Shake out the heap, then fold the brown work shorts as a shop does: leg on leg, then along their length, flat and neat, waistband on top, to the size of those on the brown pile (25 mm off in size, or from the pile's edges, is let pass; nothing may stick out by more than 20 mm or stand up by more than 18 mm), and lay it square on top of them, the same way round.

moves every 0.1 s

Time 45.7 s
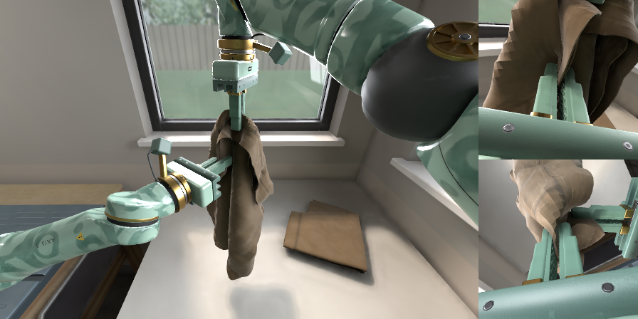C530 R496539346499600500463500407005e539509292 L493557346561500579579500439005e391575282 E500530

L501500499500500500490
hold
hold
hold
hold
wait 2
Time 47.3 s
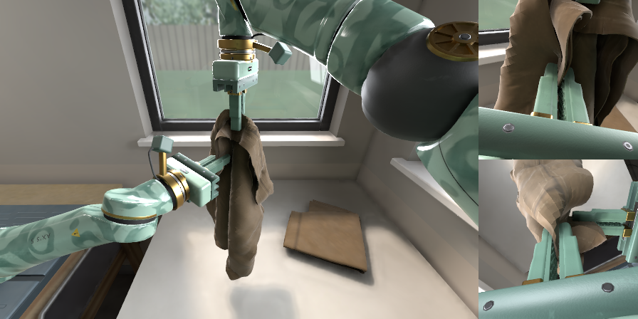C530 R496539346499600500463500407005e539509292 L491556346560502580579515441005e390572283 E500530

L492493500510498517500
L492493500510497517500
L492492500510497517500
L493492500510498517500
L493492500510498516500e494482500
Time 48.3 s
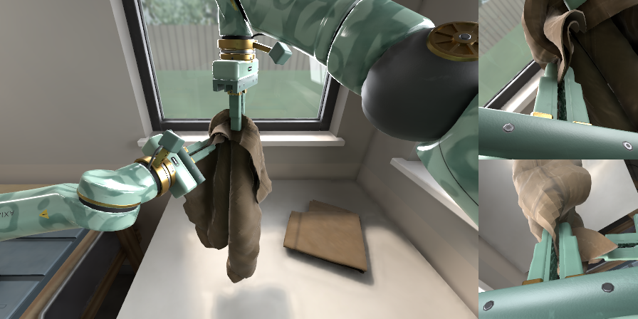C530 R496539346499600500463500407005e539509292 L483549347551505586554576464004e384554283 E500530

L493491500510497517500
L493492500510497517500
L493492500510498516500
L492492500510498516500
L492492500511498517500
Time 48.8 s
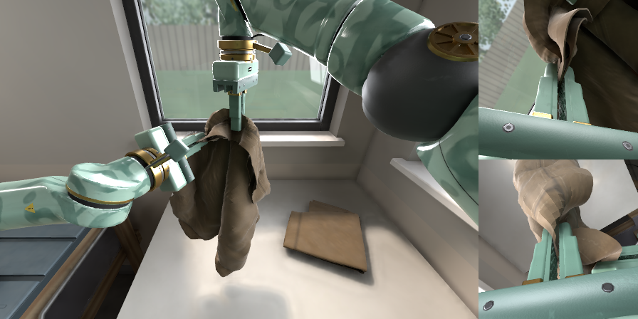C530 R496539346499600500463500407005e539509293 L479545348546504589529594481004e383548282 E500530

L493492500511497517500
L493491500510497517500
L493491500510498516500e496487496
R500500499500500499520 L493492500510498515500
L495495499506499510500
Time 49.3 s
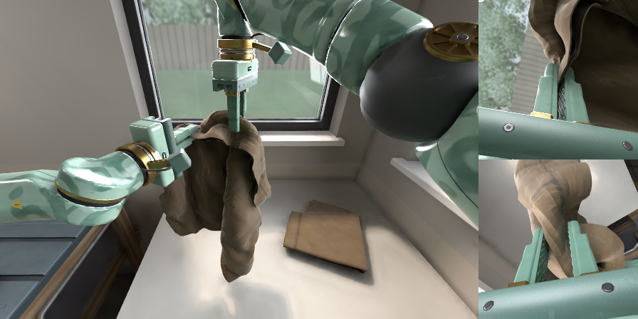C530 R496539346500600500463500407025e538509292 L476541348542500591501600499005e381542281 E500530

R500499499
hold
R501499499500500500525
hold
L501498500501500500500
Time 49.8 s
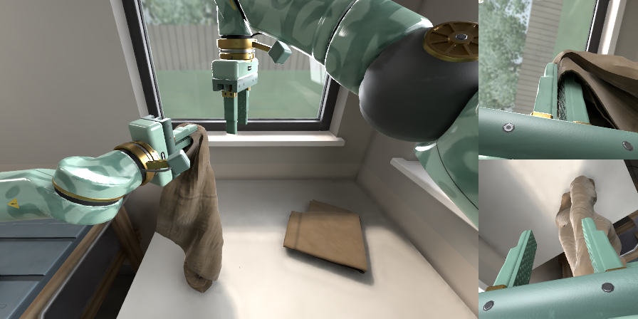C530 R496539346500600500463500407050e538509292 L475541348542501591500600499005e381542280 E500530

hold
R502500499 L501498499501500501500
R511499497500495500500 L501496500501500506500
R521497495500490500504 L502493501502500511500
R527496494500487501500 L503491501503500514500
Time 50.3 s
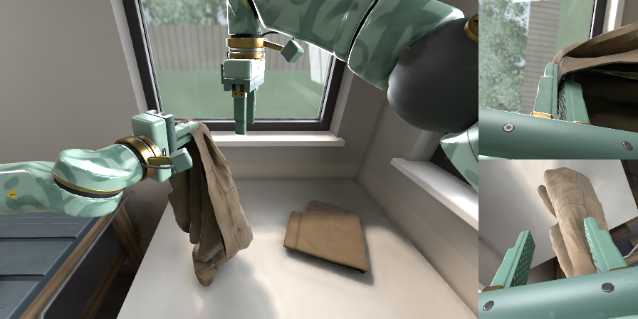C530 R502538345500600500471500404054e545507293 L476539349542503591490599501005e382539280 E500530

R528497494500487501500 L504490501503500515500
R526497494500487500500 L502490502503501515500
R525497494500487500504 L501490502503501514500
R525497494500487500500 L501490501503501514500
R526497494500488500500 L503490501503500515500e505478499
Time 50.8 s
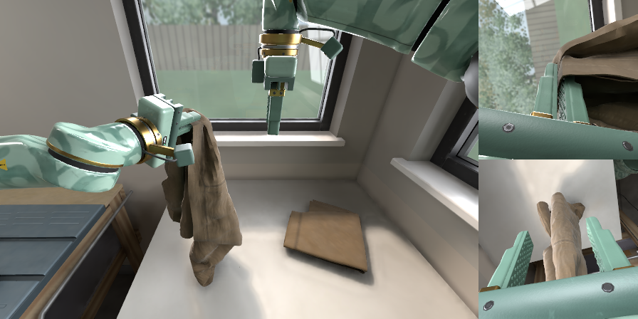C530 R516537343500600501495501400058e563504292 L477535350542510590464593507005e383531280 E500530

R527497494500488499500 L503490502503500515500
R527498493500487499500 L503490502503500514500
R525506490499486500500 L502491502503501513500
R524514487499485500503 L502490503503501513500
R524519486500485500500e536513497 L502490503502500512500
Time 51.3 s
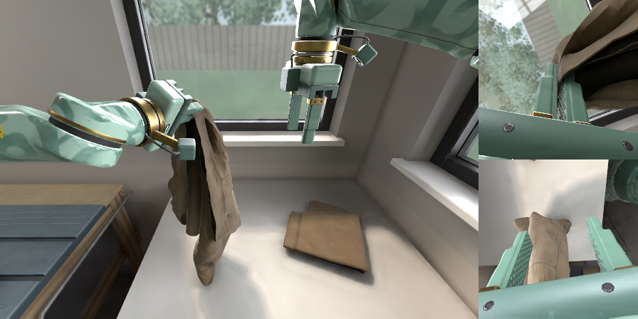C530 R529540338500600500520500402061e578504290 L479530352540515590442581512005e386522280 E500530

R524519485500484500500 L503490503502500512500
R524519485500484500500 L503490503502500512500
R523519485500484500500 L502489503503500512500
R523520485499485500500 L502489503503501512500
R524519485499485500500 L502490503503501512500
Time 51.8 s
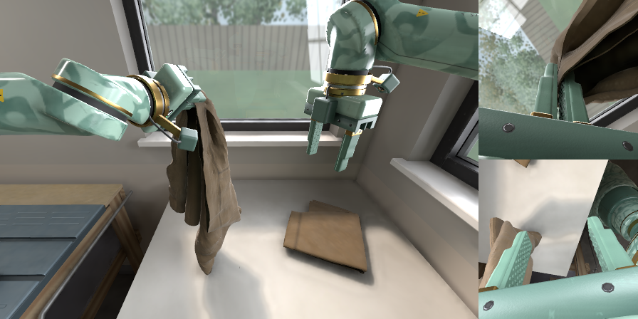C530 R541551331500600500547500412061e596511286 L480525354537520591427566516005e389514279 E500530

R524519485500484499500 L503490503502500512500
R524519485500484499500 L502489503502500512500
R524519485500484500500 L502489503503500512500
R522518486500485500500 L502490503503500512500
R514511491499491500500
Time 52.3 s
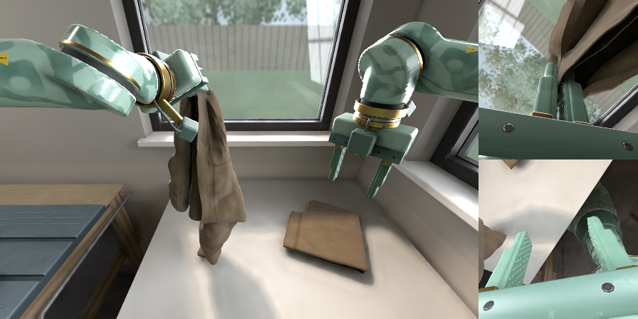C530 R553561324500600501570501428061e609517279 L481521356533523591415549518005e394508279 E500530

hold
L499499499
hold
L500498499500501501500
R501500499
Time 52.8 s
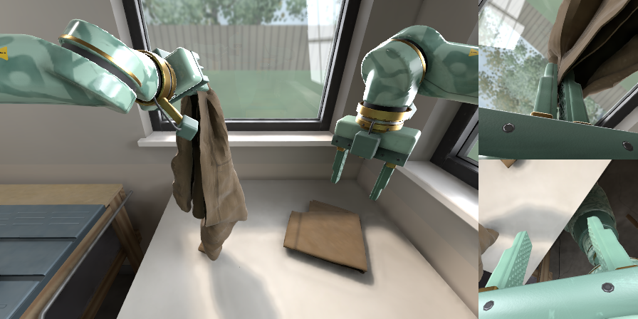C530 R554561323500600500570500429061e610518278 L481520356533524591414548519005e394507278 E500530

L500499499
R500499499 L499498499
R499495499e500496500 L499494499e500497501
R500488499e500489499 L500487498e500495503
R500481499501500500500e499481498 L501481498e499491504
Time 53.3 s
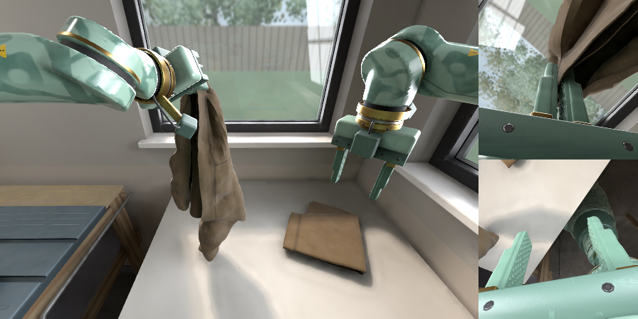C530 R554561324500600500570500429061e610519279 L481520356533524591414548519005e394509279 E500530

R500476499e499476497 L500477498501500500500e500488504
R500472499e498473497 L500471499e500485503
R500471499e498473498 L500470500e501484502
R500475499e498476499 L500474500e501484502
R500478500e499478499 L500478499e500484502
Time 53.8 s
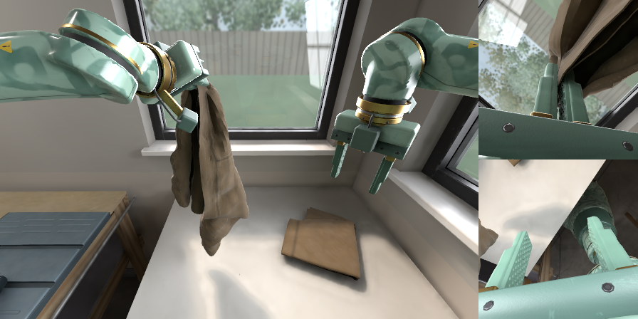C530 R554559325500600501570500429061e609517279 L481518358533524591414548519005e394513282 E500530

R500480500e499478499 L500478499e500484502
R500479500e499478499 L500478499e500484502
R500479499e499478499 L500478499e501484502
R500478499e499478499 L500478499e501484502
R500479499e499479499 L500479499e501484502
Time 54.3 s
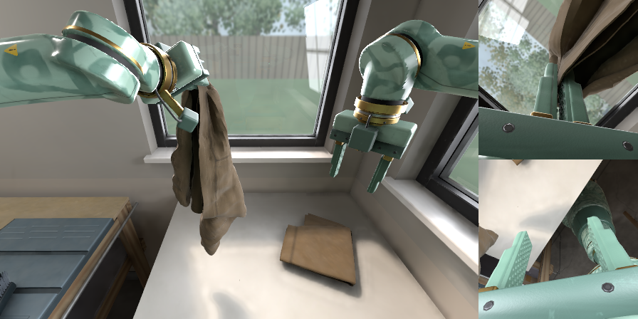C530 R554559327500600501570501429061e609517280 L481518359533524591414548519005e394516284 E500530

R500480499e499480500 L500480500e501485503
R500479499e499479500 L500479500e501486504
R500479500e499478500 L500479499e501487504
R500484500e500481500 L500484499e500489504
R500491499e501488500 L500490499e500496504
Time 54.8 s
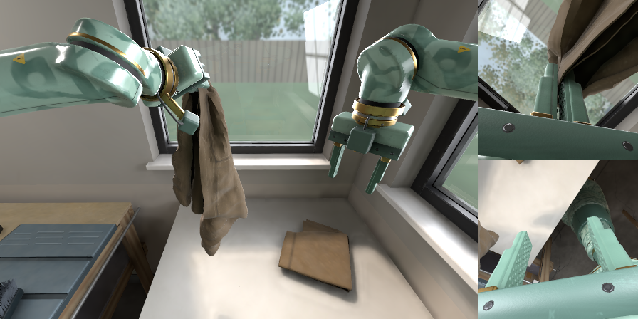C530 R554561327500600501570500429061e609517280 L481520359533524591414548519005e394520286 E500530

Le500501503
hold
hold
R500499499
hold
hold
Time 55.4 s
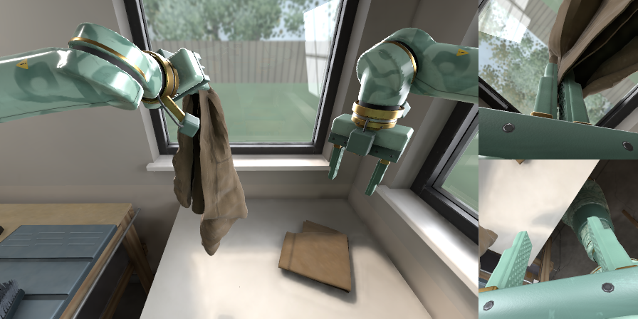C530 R554562327500600501570501429061e609517280 L481521359533524591415548519005e394521287 E500530

hold
hold
hold
hold
hold
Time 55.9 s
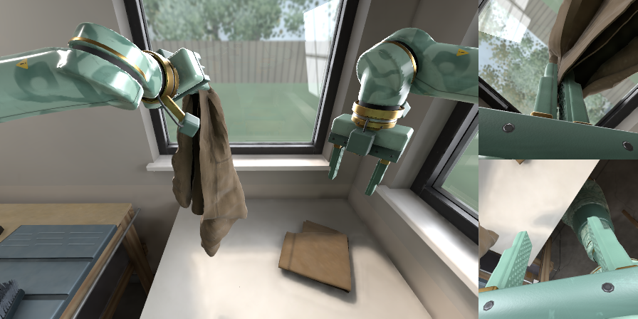C530 R554562327500600501570501429061e609517280 L481521359533524591415548519005e394521287 E500530

hold
hold
hold
hold
hold
hold
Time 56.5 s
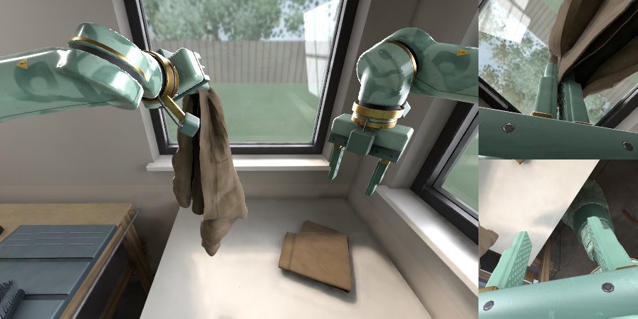C530 R554561327500600501570501429061e609517280 L481521359533524591415548519005e394521287 E500530

hold
hold
hold
hold
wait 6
L503499502500493501500
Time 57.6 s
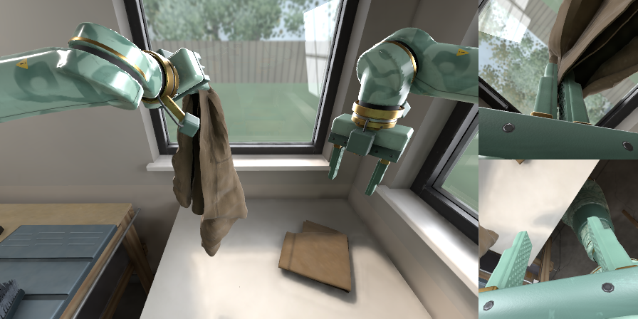C530 R554561327500600501570501429061e609517280 L481521360533524591414548518005e394521287 E500530

L506499505500486501500
L509498507501483500500
L509498506501483500500
L508498506501483500500
L507498505501483500500
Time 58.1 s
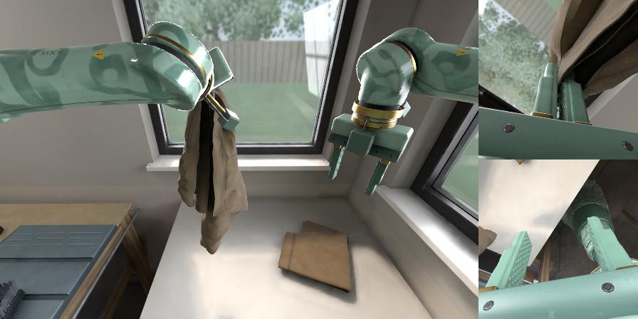C530 R554562327500600501570500429061e609517280 L485521363505524597413548492005e409514293 E500530

L507498505501483500500
L507497505500484500500
L508498505500484500500
L508498504501483500500
L508498503501483500500
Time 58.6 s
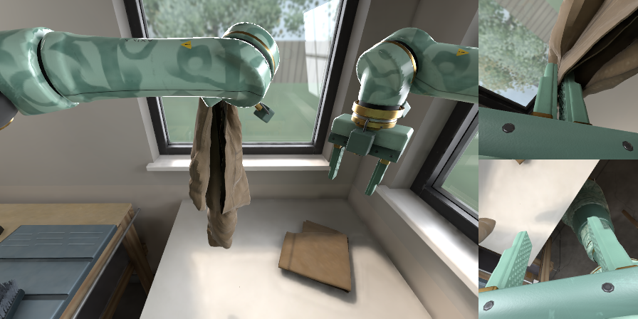C530 R554561327500600501570500429061e609517280 L489521366476524594419548467005e429509296 E500530

L508498503500484500500
L508498504500484500500
L508498503501485500500
L505498501501490500500
hold
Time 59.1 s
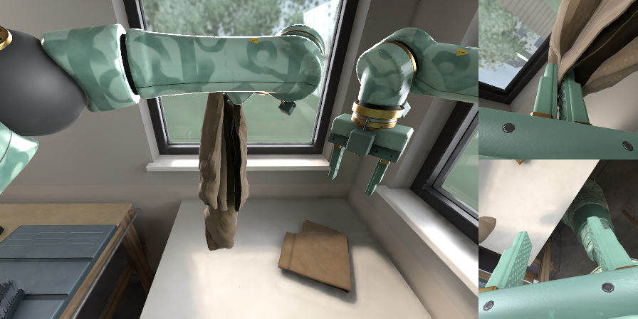C530 R554562327500600501570501429061e608517280 L493521368454524586429548449005e448509296 E500530

hold
hold
hold
hold
hold
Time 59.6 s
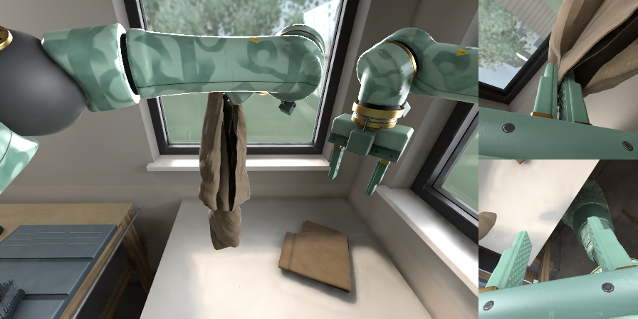C530 R554561327500600501570501429061e609517280 L493521368455524586429548449005e448509296 E500530

hold
hold
hold
L499499499
hold
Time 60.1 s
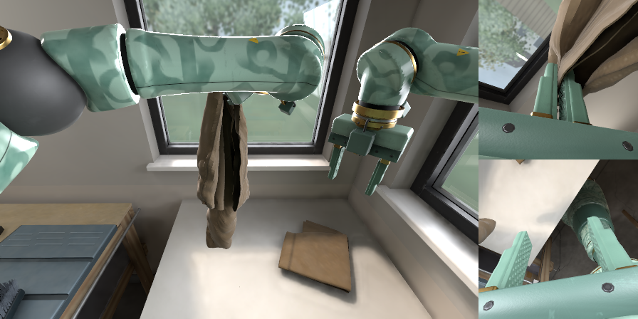C530 R554561327500600501570501429061e609517280 L493521368455524586429548449005e448509296 E500530

R499501500
R495503501500501501500
R491506502500502503500
R487509503501503504500e499504503
R484512503501504506500e498505504
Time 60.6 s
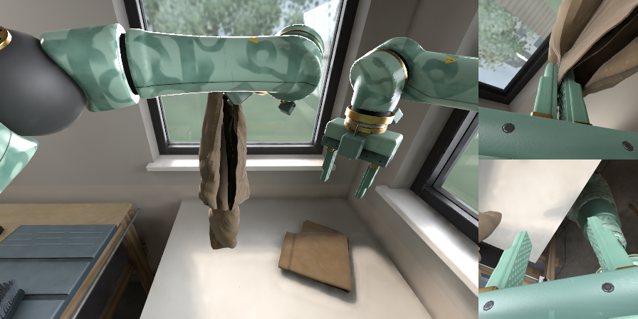C530 R550565328496600501568504427061e608518281 L493521368455524586429548449005e448509296 E500530

R479515503501505508500e498507505
R474518503501506510500e498511507
R469519503500508511500e497511508
R464520502499510513500e496513509
R459520500498512516500e496515509
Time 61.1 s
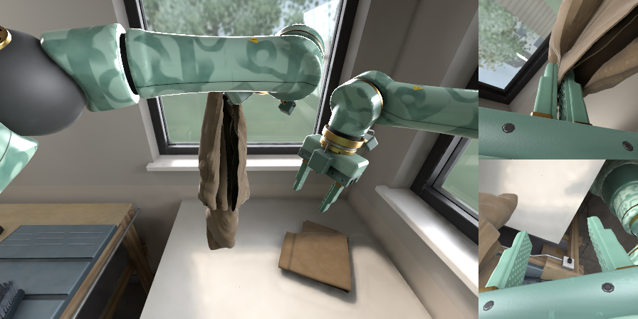C530 R534575330477597503555515418061e606523285 L493521368455524586429548449005e448509296 E500530

R455520497496513519500e497516508
R451518494493515521500e496518509
R447516492490518523500e497523509
R445512490486520526500e496524509
R444508488482522527500e496525508
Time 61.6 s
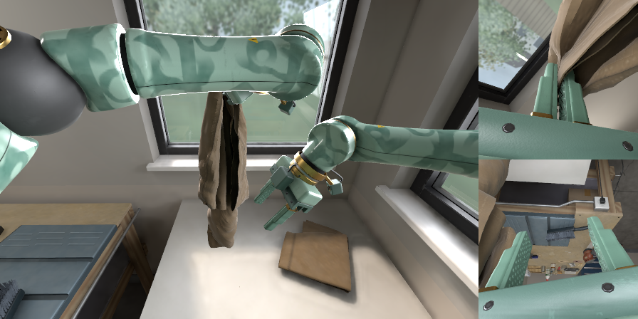C530 R508583327441581499520513403061e604533290 L493521368455524586429548449005e448509296 E500530

R444503487478524528500e494525508
R446498487474525529500e494527507
R451493489470526530500e495529506
R455490491466527531500
R461487495463527531500
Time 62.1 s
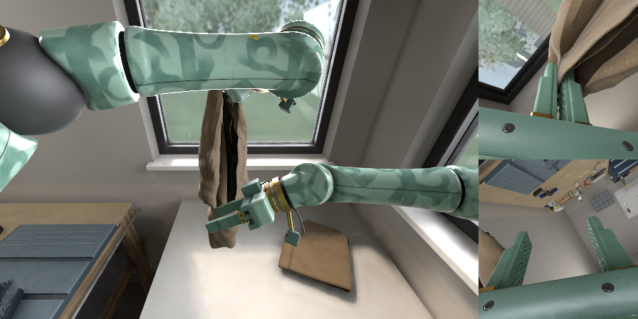C530 R482580321409541502480460410061e600546294 L493520368455524586429548449005e448509295 E500530

R469486499460526531500
R476486503457526532500
R484489507455525532500e493534498
R493493511455525531500e493534496
R500497513456524531500e492533495
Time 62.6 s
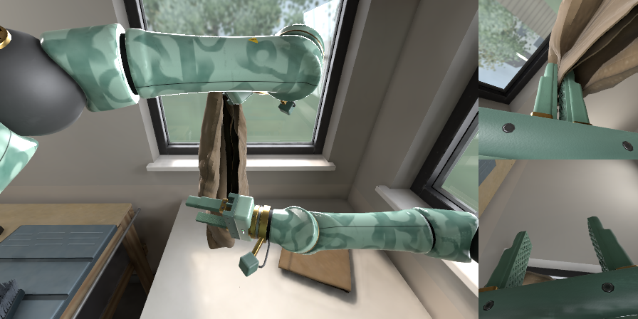C530 R473576325405500531493403478061e596563294 L493521368455524586429548449005e448509296 E500530

R506505515457523531500e492533494
R512510514459522531500e492532493
R516515512460522530500e492531492
R520519510463522529500e492529491
R523523507467521528500e492527490
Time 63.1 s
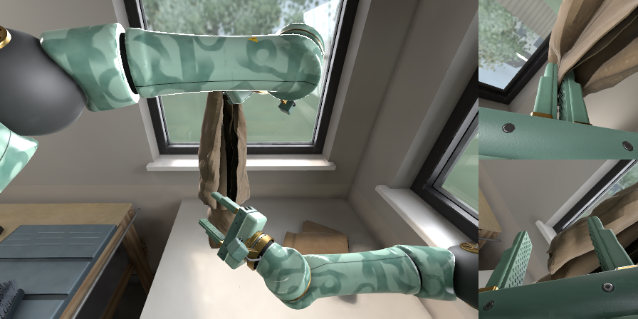C530 R480582332429491570548421539061e592578290 L493521368455524586429548449005e448509296 E500530

R524526503470521526500e492526489
R524526500473520524500e492525488
R524525497476520522500e493522488
R524525493479519520500e493520489
R522524491482517518500e494519489
